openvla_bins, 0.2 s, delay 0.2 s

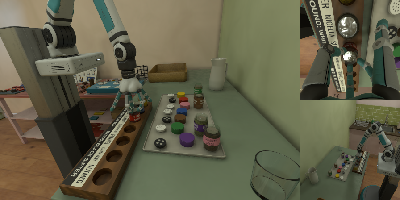R -78 36 650, 9 91 40, 36 35 -87, 41, tips 0 -28 146, 97 -32 142, 16 23 145, -17 24 146, -98 -32 141. Base. Camera 390, -9 -91 -40

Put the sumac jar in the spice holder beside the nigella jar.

128 127 128 128 128 128 70 128 126 129 128 128 128 129 130 128 127 130 128 128 128 128 128 128 128
